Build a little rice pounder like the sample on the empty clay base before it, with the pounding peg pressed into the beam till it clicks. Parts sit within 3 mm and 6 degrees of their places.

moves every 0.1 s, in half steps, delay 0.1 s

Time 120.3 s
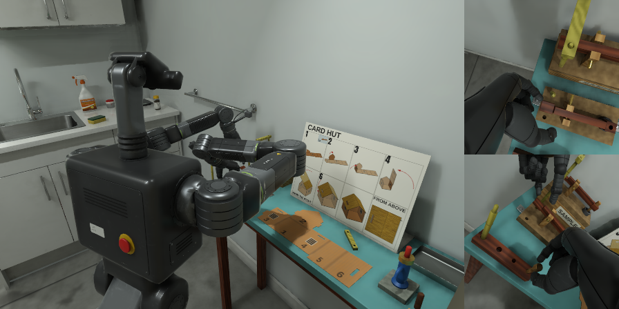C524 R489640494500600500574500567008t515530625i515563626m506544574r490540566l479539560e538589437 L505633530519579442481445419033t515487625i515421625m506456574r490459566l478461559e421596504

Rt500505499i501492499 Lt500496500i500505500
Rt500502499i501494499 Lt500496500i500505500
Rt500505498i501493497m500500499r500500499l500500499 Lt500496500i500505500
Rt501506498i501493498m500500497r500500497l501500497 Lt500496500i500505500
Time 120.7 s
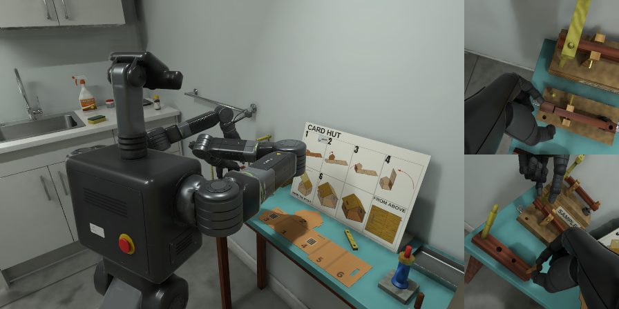C524 R489640494500600500574500567004t515532625i516557626m506544574r490540566l479539560e538589437 L505633530519579442481445419025t515482625i515428625m507456574r490459566l478461559e421596504

Rt501507498i501495498 Lt500495500i500505500
Rt501506499m500500497r500500497l501500497 Lt500495500i500505500
Ri501494498m500500497r500500497 Lt500495500i500505500
Lt500495500i500505500
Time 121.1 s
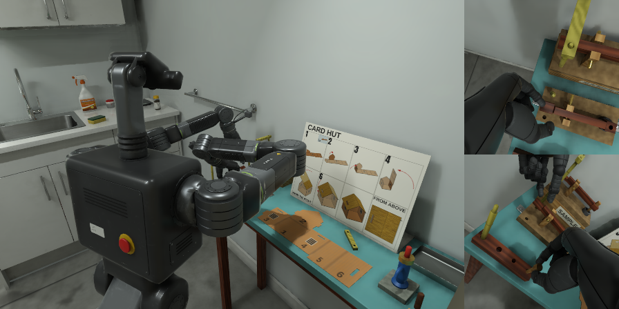C524 R489640494500600500574500567003t515532624i516557626m506544571r490540563l479539556e538589437 L505633530519579442481445419016t515476625i515434625m507456574r490459566l478461559e421596504

Rm500500497r500501498l500501499 Lt500495500i500505500
Lt500495500i500505500
Lt500495500i501505500
Lt500495500i501505500
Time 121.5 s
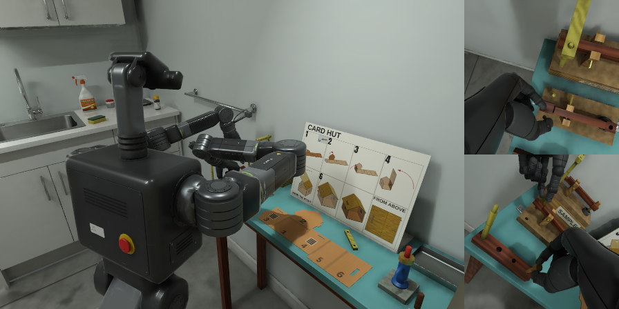C524 R489640494500600500574500567003t515532625i516557626m506544568r490541561l479540555e538589437 L505633530519579442481445419007t515470625i516440626m507456574r490459566l478461559e421596504

Lt500495500
Lt500495500
Lt500497499i500503499
R500496498 Lt500495498i500505498m500500497r500500497l501499498
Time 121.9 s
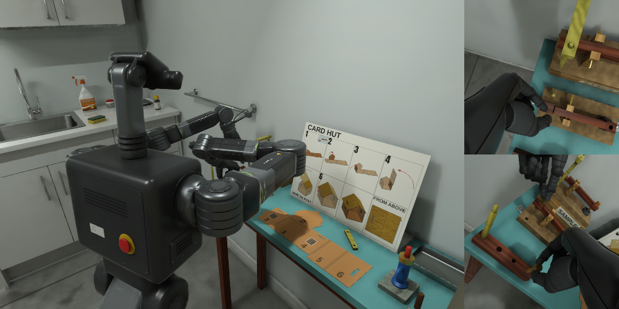C524 R489640494500600500574500567003t515532625i516557626m506544568r490541560l479540555e538589437 L505633530519579442481445419000t515464625i516444626m507456574r490459566l478461559e421596504

R500492498 Lt500498500i500499500m499500500r500501500l501500500
R500484498
R506474499502500502500 Lm500500502r500500501
R520464501 L500498498
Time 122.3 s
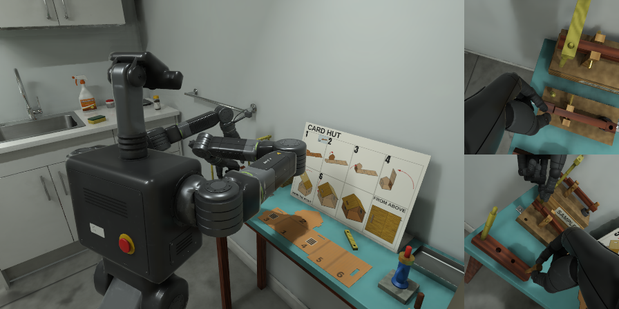C524 R489638494500600500574500567003t515532625i516557626m506544568r490541560l479540555e538588437 L505633530519579442481445419000t515462624i516445625m506456574r490460566l479461559e421596504

R545458504505500503500 L500504498
R572456508509500507500 L500512498
R599456512511500508500e569482434 L500522498
R613456514514500510500e574484421 L500526498
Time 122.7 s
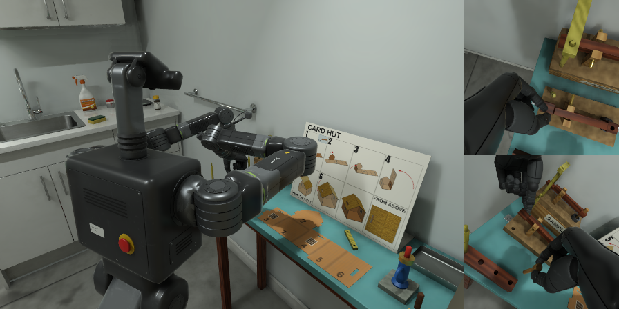C524 R498631496497600504574500568003t515532625i516557626m506544568r490541560l479540555e544585432 L505635530519579442481445419000t515462624i516444625m506456575r490460566l479461559e421596504

R615458514514500510500 L497522496
R607462513513500508500 L497516496
R590474509511498507500
R568486507509500505500
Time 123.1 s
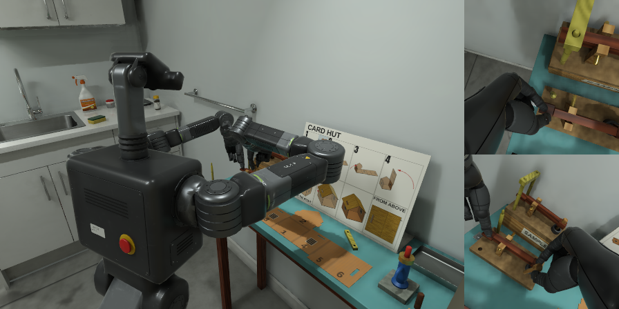C524 R520623499491599513574498568003t515532625i516557626m506544568r490541560l479540555e557583417 L505639530519579442481445419000t515462624i516444625m506456575r490460566l479461559e420599504

R543496504507500503500
R521500503
R506502501
hold
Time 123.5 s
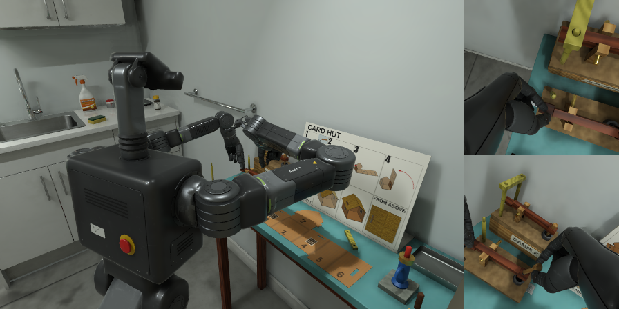C524 R528623500488598516573498568003t515532625i516557626m506544568r490541560l479540555e561584411 L505639530519579442481445419000t515462624i516444625m506456575r490460566l479461559e420599504

hold
hold
hold
hold
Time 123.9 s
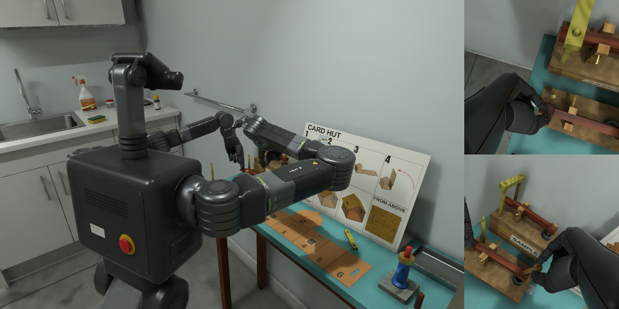C524 R528623500489598516574498568003t515532625i516557626m506544568r490541560l479540555e561585411 L505639530519579442481445419000t515462624i516444625m506456575r490460566l479461559e420599504

L498498500
R496496499 L496498501
hold
hold
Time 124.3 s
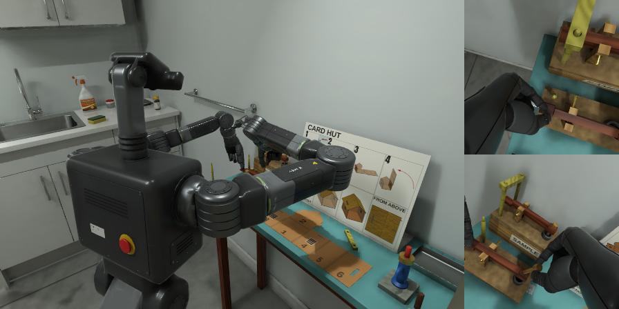C524 R528623500489598516574498568003t515532625i516557626m506544568r490541560l479540555e561585411 L505639530519579442481445419000t515462624i516444625m506456575r490460566l479461559e420599504

hold
R500500500500500502500
R502504500
R504508501498500502500
R504508501498500502500
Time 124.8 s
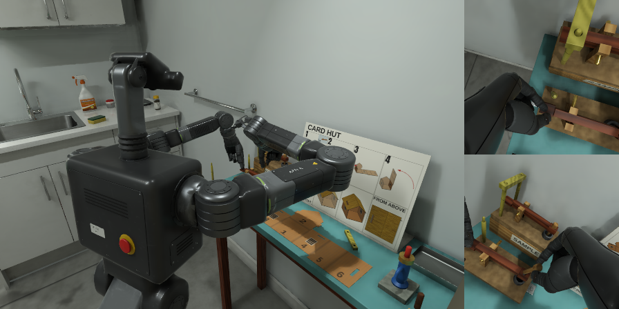C524 R528624500488598516574498568003t515532625i516557626m506544568r490541560l479540555e561585411 L505639530519579442481445419000t515462624i516444625m506456575r490460566l479461559e420599504

R502508500
hold
R499502496
R499500496
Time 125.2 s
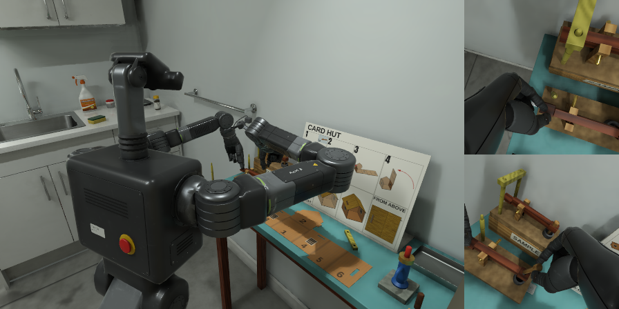C524 R529625500487598515574500568003t515532625i516557626m506544568r490541560l479540555e561586410 L505639530519579442481445419000t515462624i516444625m506456575r490460566l479461559e420599504

R498500498495498497500
R496500503491498493500t502506498i501495499r500501499l500500499
R493500507487500492500e484482529
R491500509484502490500 L498498498
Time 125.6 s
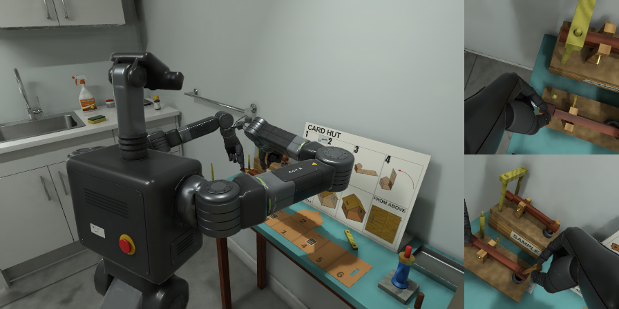C524 R529626500489599511573500568003t516533624i516558626m506544567r490541560l479540554e561586411 L505639530519579442481445419000t515462624i516444625m506456575r490460566l479461559e420599504

R489500510484500488500
R489500510486500488500
R493500507489500492500
R495500505493500493500
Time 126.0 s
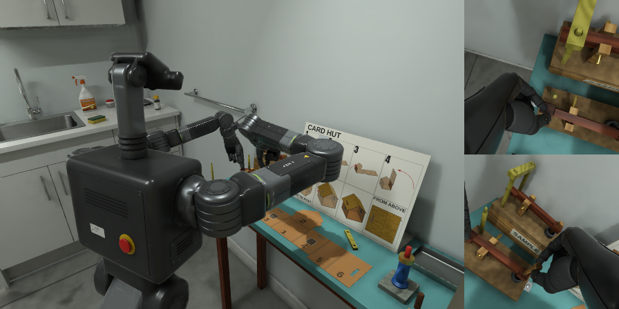C524 R527627502496600502573502568003t516533624i516558626m506544567r490542560l479540554e557582418 L505639530519579442481445419000t515462624i516444625m506456575r490460566l479461559e420599504

R496498501495500497500
hold
Rt499505499
hold
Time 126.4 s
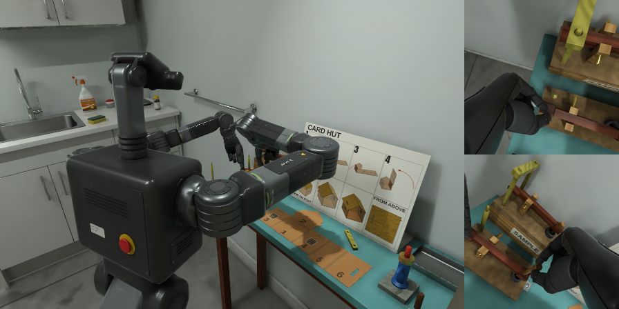C524 R527627503498600498573502568003t516533624i516558626m506544567r490542560l479540554e555581421 L505639530519579442481445419000t515462624i516444625m506456575r490460566l479461559e420599504

hold
R498502498
R498506498502500498500
R497514496501500496500
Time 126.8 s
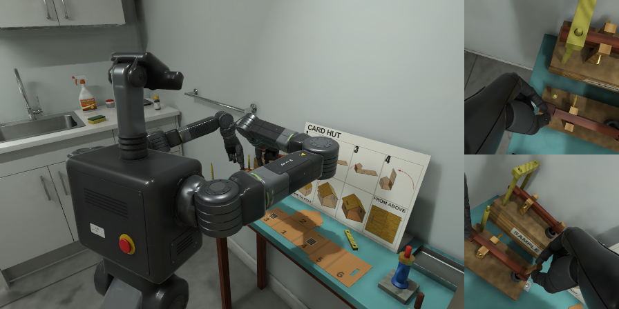C524 R527627503498600499573502568003t515533624i516558626m506544567r490542560l479540554e555582421 L505639530519579442481445419000t515462624i516444625m506456575r490460566l479461559e420599504

R497520496503500495500
R495526497503500493500
R497528496503498493500
R495526497503498493500
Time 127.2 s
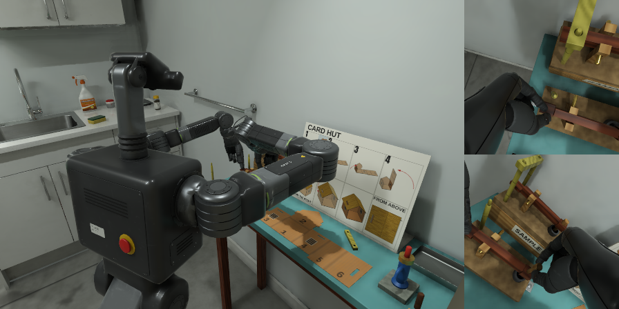C524 R527632502502600500573498568003t515533624i516558626m506544567r490542560l479540554e555584421 L505639530519579442481445419000t515462624i516444625m506456575r490460566l479461559e420599504

R497524496503500493500
R497518496
R497510496
R498502498500500498500
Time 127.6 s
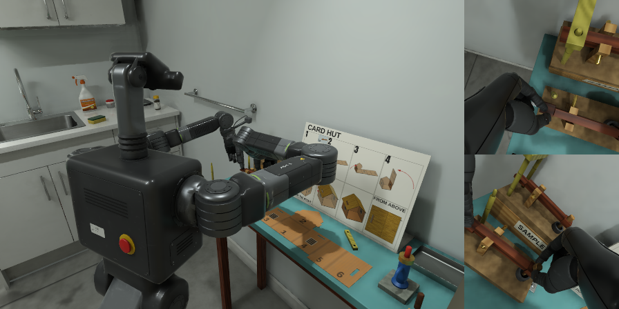C524 R527636502505600502573495568003t515533624i516558626m506544567r490542560l479540554e555586421 L505639530519579442481445419000t515462624i516444625m506456575r490460566l479461559e420599504

hold
hold
Rt501506499i500494498
hold
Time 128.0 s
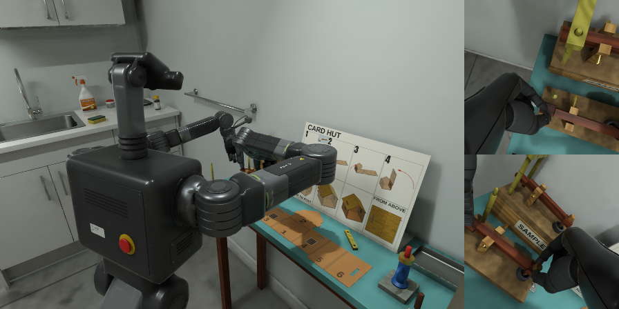C524 R527637502506600502573494568003t515533624i516558626m506544567r490542560l479540554e554587421 L505639530519579442481445419000t515462624i516444625m506456575r490460566l479461559e420599504

Rt501503499i501497499
Rt500500499i501500500
Rt499499500i500501500
Rt500498500i500502500
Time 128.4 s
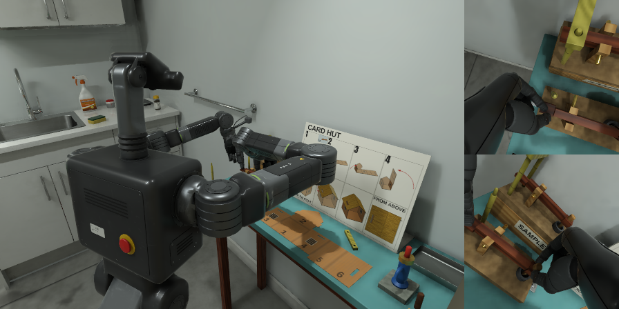C524 R527637502506600502573494568004t516532624i516558626m506544567r490542560l479540554e554587421 L505639530519579442481445419000t515462624i516444625m506456575r490460566l479461559e420599504

Rt500498500i500502500
Rt500497500i500503500
Rt500492500i499510499m500500502r500500502l500500502
Rt500494500m500499504r500498503l500499503
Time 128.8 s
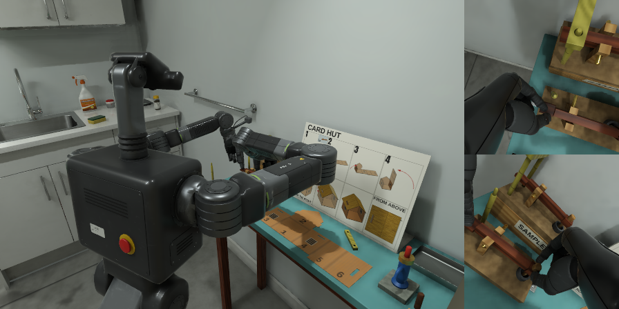C524 R527637502506600502573494568009t515529624i516561626m506544567r490542560l479540554e554587421 L505639530519579442481445419000t515462624i516444625m506456575r490460566l479461559e420599504

Rt500497500r500498503l501498503
Ri499502500m500499503r500499503l501499503
Rm500500502
Ri500499500m500500502r500500502
Ri500499500m500501502l500500501
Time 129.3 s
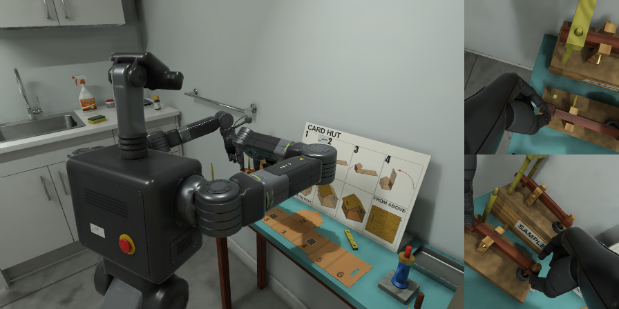C524 R527637502506600502573494568017t515525624i515570625m507543573r491540565l479539559e554587421 L505639530519579442481445419000t515462624i516444625m506456575r490460566l479461559e420599504

Rr499500501
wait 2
R500490498
R500484498500498500500
R498476498500488500500
R498474498500478500500e514482482
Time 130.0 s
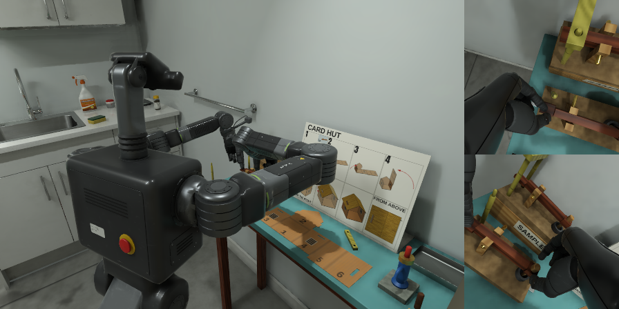C524 R527635502506600502573494568017t515525624i515569625m507543574r490540565l479539559e554586421 L505639530519579442481445419000t515462624i516444625m506456575r490460566l479461559e420599504

R500478500500462502500
R502486500498450502500
R500492500498442502500
R500494498498440502500
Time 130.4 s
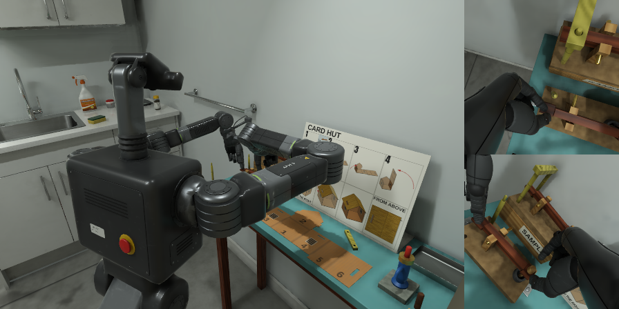C524 R527632502505600502555495583017t515525624i515569625m507543574r490540565l479539559e558584416 L505639530519579442481445419000t515462624i516444625m506456575r490460566l479461559e420599504

R500496498498440502500
R500494500498440502500e516500469
R500494500498440502500
R500494500498438502500
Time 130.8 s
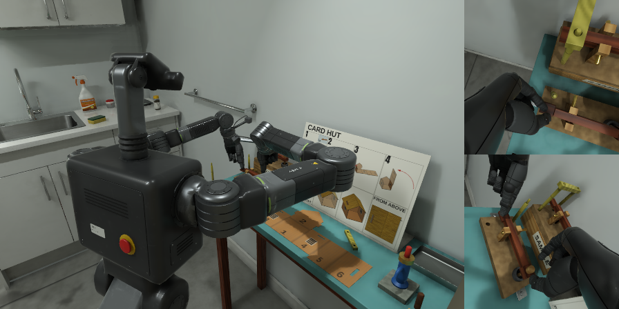C524 R527631502503600502518498598017t515525624i515569625m507543574r490540565l479539559e562585409 L505639530519579442481445419000t515462624i516444625m506456575r490460566l479461559e420599504

R500496500498438502500
R500496500498442502500
R498496500498448502500
R498496500498456500500
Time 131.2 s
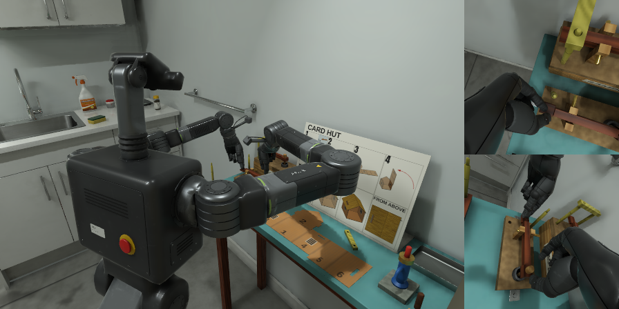C524 R527631503500600501477499597017t515525624i515569625m507543574r490540565l479539559e563586406 L505639530519579442481445419000t515462624i516444625m506456575r490460566l479461559e420599504

R498496498498468500500
R498498498498478500500
hold
R498498498500496500500
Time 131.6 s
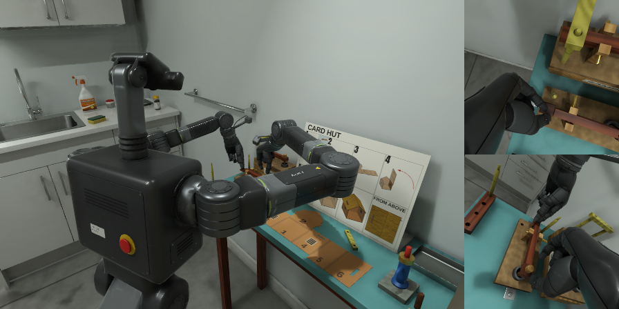C524 R527630503499600500455500589017t515525624i515569625m507543574r490540565l479539559e563588408 L505639530519579442481445419000t515462624i516444625m506456575r490460566l479461559e420599504

hold
hold
hold
Rt504502500i500504500m500500501
Rt527514498i500522499m499500514r500499505l500500502
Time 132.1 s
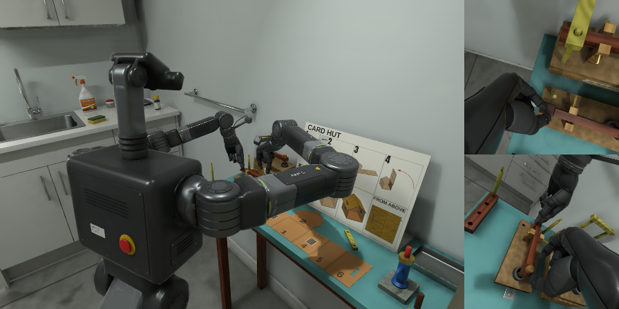C524 R527630503499600500454500589017t515525624i515569625m507543574r490540565l479539559e562588408 L505639530519579442481445419000t515462624i516444625m506456575r490460566l479461559e420599504

Rt546534486i503549491m497529546r499509534l499501515
Rt545551469i508561477m495582543r495550554l492522540
Rt520558457i509545476m499601512r493595531l483565535
Rt493548463i508524482m501573484r494593494l481579508
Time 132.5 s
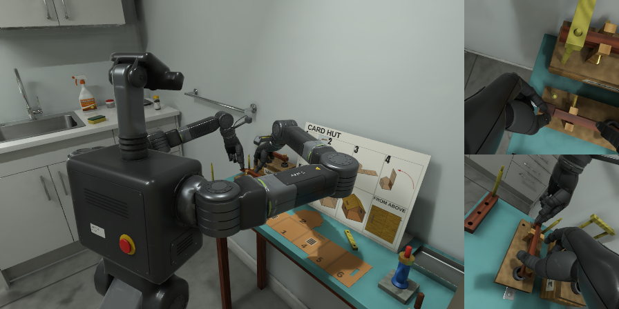C524 R527630503499600500454500589026t562556611i518618617m503575623r488551604l478541580e562588408 L505639530519579442481445419000t515462624i516444625m506456575r490460566l479461559e420599504

Rt490526479i505509492l488557486
Rt495508494i501500501m501506495l497521487
Rt500492506i494477519m500479513r500495504
Rt494478513i491445529m499432515r502456521l502484510
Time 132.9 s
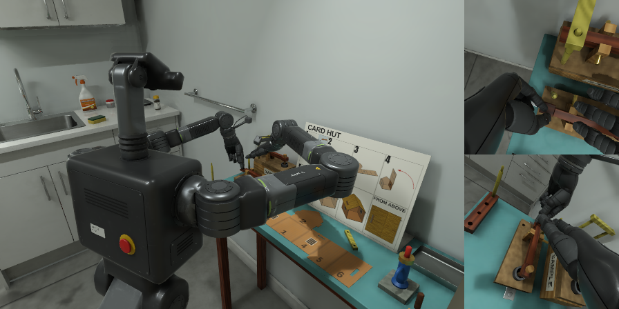C524 R527630503499600500454500589028t561601575i526641600m504648607r482643599l459619589e562588408 L505639530519579442481445419000t515462624i516444625m506456575r490460566l479461559e420599504

Rt482466512i492421521m501405482r505412505l510442511
Rt469459501i498433506m502426454r507413465l517423481
Rt471464494i501461497m503468456r506448447l514444459
Rt481479493l510480463
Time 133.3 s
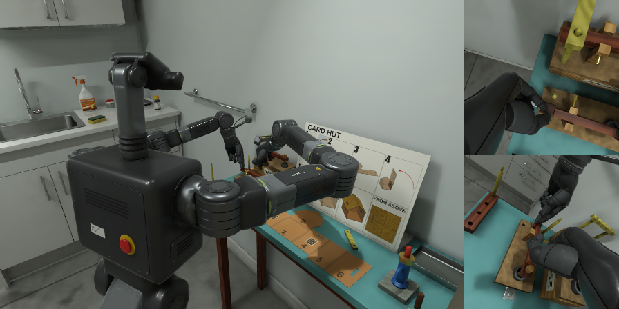C524 R527630503499600500454500589000t542568588i516563628m505550596r488554603l468558598e562588408 L505639530519579442481445419000t515462624i516444625m506456575r490460566l479461559e420599504

Rt492491497i500497499m500499494
Rt497498497i500498500m500500498r500500497l501500496
R498500500t498498499i499500500
R498504500t498498499i500498499m500500499e498496502
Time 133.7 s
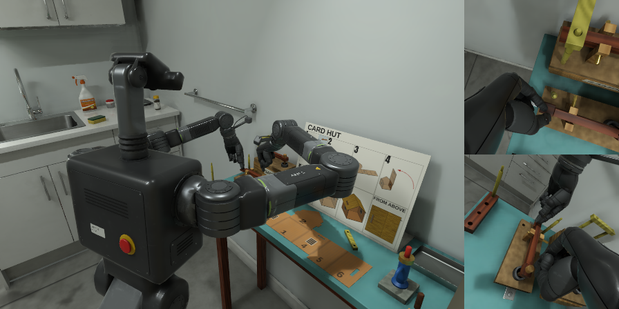C524 R527630503499600500454500589000t524546582i517550625m506544575r490540567l478538561e562588408 L505639530519579442481445419000t515462624i516444625m506456575r490460566l479461559e420599504

R496512501t499499498
R496518499t499500499
R496520499t499500499i500499500
R498514498i500498500
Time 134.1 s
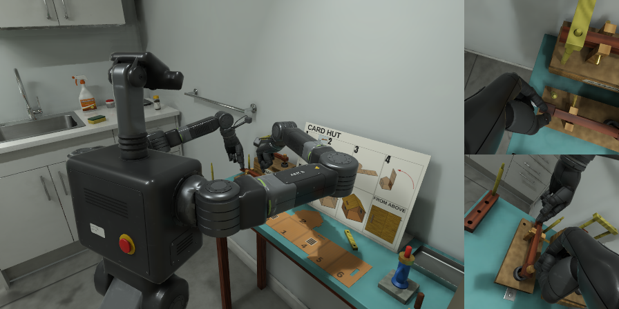C524 R527633503499600500454500589000t522544581i517548624m506544574r490540566l478539560e562588408 L505639530519579442481445419000t515462624i516444625m506456575r490460566l479461559e420599504

R500508498i500499500
R500510498i500501500 Li499499501
R500510498i500502501 L498502498i499498501
R498514498 L498508500
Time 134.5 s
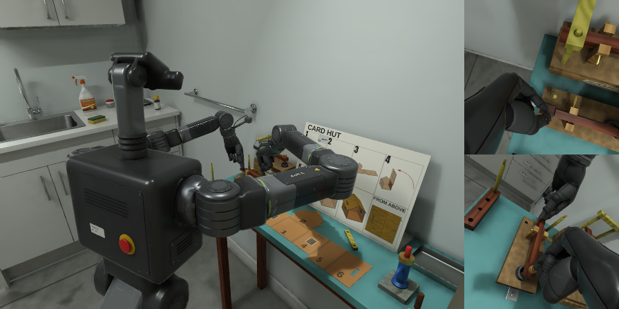C524 R527635503499600500454500589000t521544580i518546624m506544574r490540566l478539560e562589408 L505639530519579442481445419000t515462624i517446625m506456575r490460566l479461559e420599504

R498518498 L500516500i499497501
R500524498i499503501 L500520500i499495501
R500528498 L500522498i499493502
R501532496 L500526498i498490503
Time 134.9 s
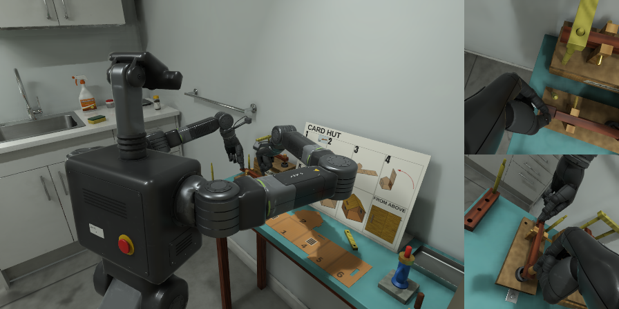C524 R526635503499600501454498589000t521544580i518544623m506544574r490540566l478539560e562590408 L505640531519579442481445419000t515463625i517451624m506456575r490460566l479461559e420599503

R501534494i499506502 L500528498i498487504
Ri499508503 L500532498i497484504
L499536496t500497499i497482505
Ri498508503 L499538496i496479507
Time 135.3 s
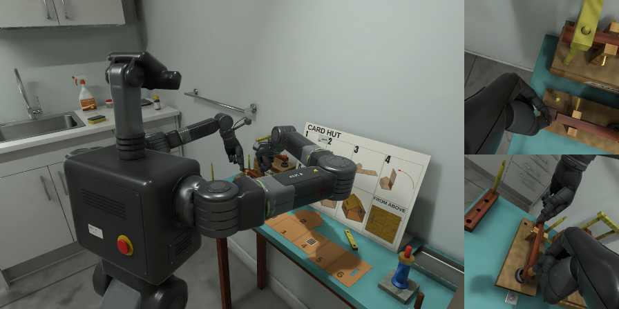C524 R526635504499600502454498589000t521544580i518542622m506544574r490540566l478539560e562590408 L505642532520579442481445419000t515466625i518455621m506456575r490460566l479461559e421600503

Ri498510503 L499538496i496475508
Ri498511504 L499538494i495474508
Li495468508
Lt500494499i494464508
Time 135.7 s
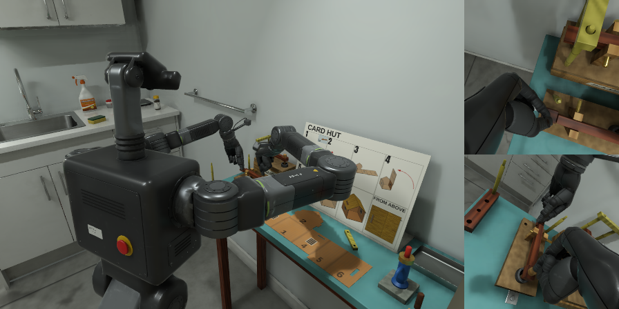C524 R526635503499600502454498589000t521544580i518543623m506544574r490540566l478539560e562591409 L505642532520579442480446418000t515468626i519459620m506456575r490460566l479461559e421601503

Ri497513504 Lt500495499i494462508
Li494460508
Ri497514504 Li494458508
Ri497515504 L499536494
